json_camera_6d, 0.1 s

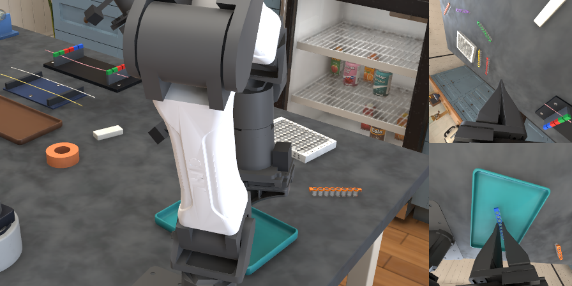R 12 100 849, 6 90 44, 26 -44 86, 7. L -118 -161 1143, 54 81 24, -73 29 62, 0. Camera 510, 4 -88 -47
{"right": {"position": [0.012, 0.100, 0.849], "rotation": [-0.963, -0.063, 0.263, 0.264, -0.438, 0.859], "gripper": 0.007}, "left": {"position": [-0.118, -0.161, 1.143], "rotation": [-0.433, 0.507, -0.745, -0.726, 0.295, 0.622], "gripper": 0.000}}

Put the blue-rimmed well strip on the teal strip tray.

{"right": {"position": [0.012, 0.100, 0.850], "rotation": [-0.961, -0.066, 0.270, 0.271, -0.440, 0.856], "gripper": 0.022}, "left": {"position": [-0.118, -0.161, 1.143], "rotation": [-0.432, 0.508, -0.745, -0.725, 0.295, 0.622], "gripper": 0.000}}
